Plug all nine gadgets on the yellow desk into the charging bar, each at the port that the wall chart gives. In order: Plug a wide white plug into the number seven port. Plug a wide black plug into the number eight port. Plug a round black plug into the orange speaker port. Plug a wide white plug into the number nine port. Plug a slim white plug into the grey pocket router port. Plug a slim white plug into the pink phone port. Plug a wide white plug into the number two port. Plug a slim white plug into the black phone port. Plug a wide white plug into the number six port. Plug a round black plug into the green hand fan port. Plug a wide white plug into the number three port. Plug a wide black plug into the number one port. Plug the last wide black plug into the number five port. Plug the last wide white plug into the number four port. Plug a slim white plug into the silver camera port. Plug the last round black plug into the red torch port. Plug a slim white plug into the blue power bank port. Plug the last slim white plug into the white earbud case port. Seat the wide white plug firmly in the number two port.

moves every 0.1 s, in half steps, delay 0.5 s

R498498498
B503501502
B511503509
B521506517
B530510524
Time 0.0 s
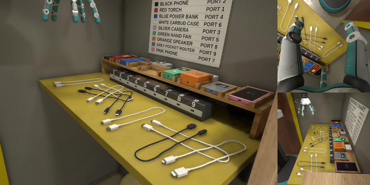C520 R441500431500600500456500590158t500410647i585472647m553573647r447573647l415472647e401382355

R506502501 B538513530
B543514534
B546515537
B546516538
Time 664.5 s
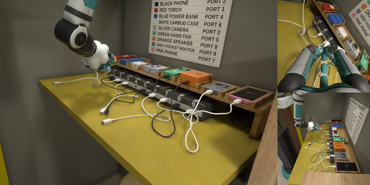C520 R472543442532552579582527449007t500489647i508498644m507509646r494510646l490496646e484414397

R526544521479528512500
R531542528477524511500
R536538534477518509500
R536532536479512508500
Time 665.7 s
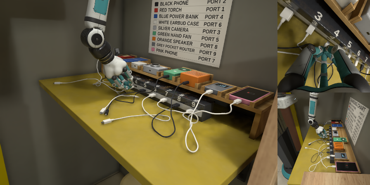C520 R492565452550579535544511411007t500489647i508498644m507509646r494510646l490496646e468414435

R502500500499500506500
R504500502501498510500
R504500502501498512500
R502500502501500510500
R502498502501500506500
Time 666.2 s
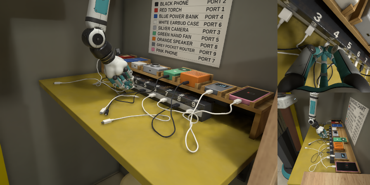C520 R492565452550579535544511411007t500489647i508498644m507509646r494510646l490496646e468414435

hold
hold
hold
hold
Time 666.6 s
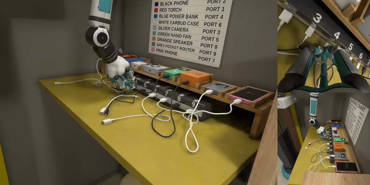C520 R492566453544583535544514411007t500489647i508498644m507509646r494510646l490496646e469412433

R500498500
R502498502
R504498502
R504498500
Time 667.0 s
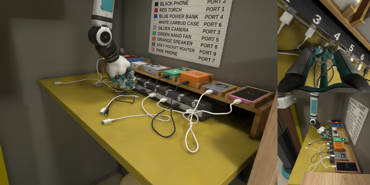C520 R493566453542583535544516411007t500489647i508498644m507509646r494510646l490496646e469412433

R504498500
R504498502
R504498502m495492495
hold
hold
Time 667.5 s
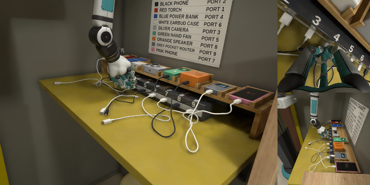C520 R493566454542584535544516411007t500489647i508498644m506509646r494510646l490496646e469411433

R504496500504500496500
R504494500507500493500
R506494503509500491500
R509496505509500491500
R511496507507500493500r505493496
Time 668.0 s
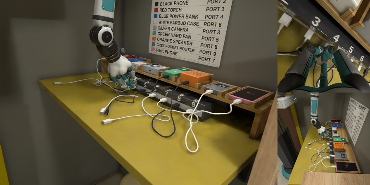C520 R493566454542584535544516411007t500489647i508498644m506509646r494510646l490496646e469411433

R515496510505500493500m495492495
R517496512505500493500
R515498512505500494500
Rl509504495
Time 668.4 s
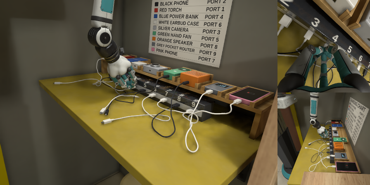C520 R494565454545580539544518412006t500490646i508498644m506510646r493509645l490495646e470413433

hold
hold
R506498503t500503499i499500500m499496498r503496498l505502498
R500496498t500502499i499500500m498496498
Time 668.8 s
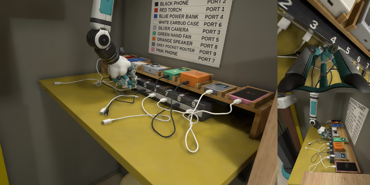C520 R495565455548578541545518412007t500490646i508498644m506510646r492510646l488495646e470415433

R498498498t500500499i502500501m499497499r502498498l503502498
R498498498t500499499i503499501m500499499r501499499l501501499
R496498496t500494500i508498502m503503500r498503500l496500500
R494496495t500497500i505499501m501501500r500501500l499500500
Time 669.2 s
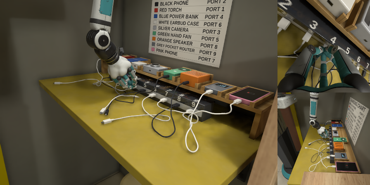C520 R495565455549577541545518413007t500490646i508498644m505510646r492510647l488495647e470415433

R491494493t500495500i506498501m503503500r498504500l496499500
R489492489502500500500t500498500i502499500m502502500r499502500l498500500
R484486484502498500500t500496500i504498500m504504500r497504500l495499500
R478478479t500499500i502499500m502502500r498502500l498499500
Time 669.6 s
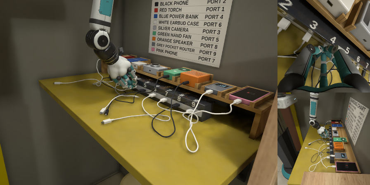C520 R495564455549577542545519413011t500487646i511497646m507511646r492511646l487495646e470415433

R475466475502498502500t500496500i505498500m503504500r497504500l495498500
R473460475t500494500i506497500m504505500r496505500l494498500
R482472480500504502500
R492490485500512502500t500499500i501499500m501501500r499501500l498500500
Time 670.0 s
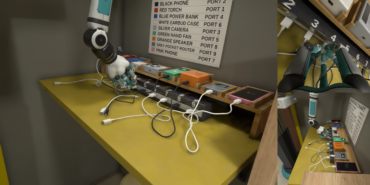C520 R492563453549576543546519413018t500482646i516495646m510514646r490514646l484495646e471414432

R494498483502520502500t500498500i503499500m502502500r498502500l497499500
R493498477502528504500t500498500m501502500r498502500
R491496473502532504500t500497500i503499500m502503500r498503500l497499500
R493494473502532504500
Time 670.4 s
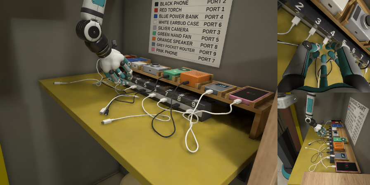C520 R487556448548577543545520413030t500477646i522493646m513518646r487518646l479493646e470407429

R493494473502534504500t500498500i502500500m501502500r499502500l498499500
R493496473502534504500t500498500i502500500m501502500l498499500
R493496473502532502500t500498500r499502500
R493496473504532502500t500498500i502499500m501502500l498499500
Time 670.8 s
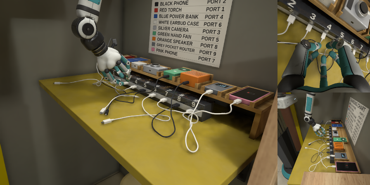C520 R486556444553578534527522406035t500474646i524492646m515520646r485520646l476492646e468407433

R493496473504534502500
R491498473504534502500
R493498473504532502500
R493498473502532502500
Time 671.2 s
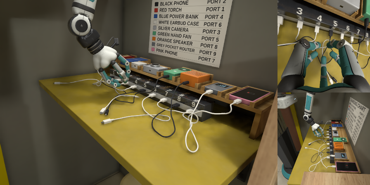C520 R485555438558579521502524403040t500472646i526492646m516523646r484522646l474491646e465405437

R493498473504534502500
R493498473504534502500
R495498473504532502500
R495498473504532500500
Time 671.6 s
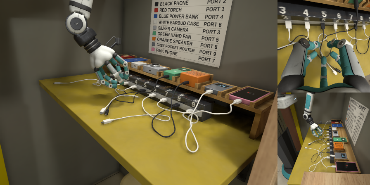C520 R483554432560580509477528407042t500471646i527491646m517524646r483523646l472491646e462405440

R493500473504534500500
R493500473504534500500
R495498471504532500500
R495498471504532500500
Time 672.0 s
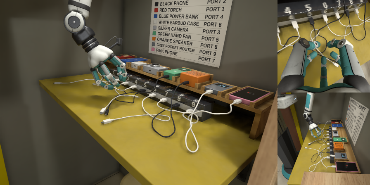C520 R482554426559581496454529416042t500471646i527491646m517524646r483523646l472491646e460404441

R493498471504532500500
R493498473506534501500
R493500473504534498500
R495500471504532498500
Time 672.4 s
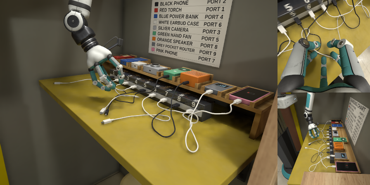C520 R481554420556581484434532432042t500471646i527491646m517524646r483523646l472491646e459403442

R495500473504532498500
R495498473504534498500
R493498471504534498500
R493498471504532496500
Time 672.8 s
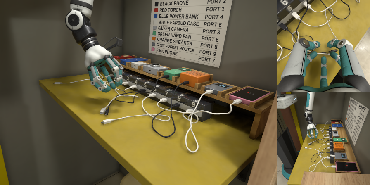C520 R479554414551582473419534452042t500471646i527491646m517524646r483523646l472491646e459403441

R495498471502532496500
R495500473502534498500
R495500473504534496500
R495502471504532496500
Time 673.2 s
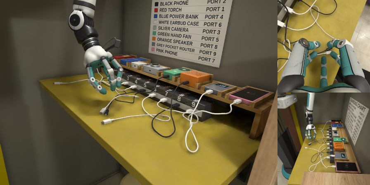C520 R478554408544583464410537475042t500471646i527491646m517524646r483523646l472491646e461402439

R495506471502532496500
R495512471502534496500
R493516473502534496500
R493518473500532496500
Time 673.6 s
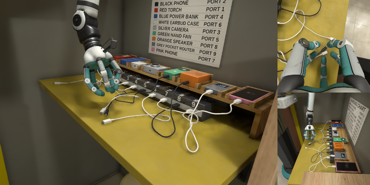C520 R476555402536583456408540500042t500471646i527491646m517524646r483523646l472491646e463402436

R493520471500532496500
R495520471500534496500
R495520473501532494500
R495518475501530494500
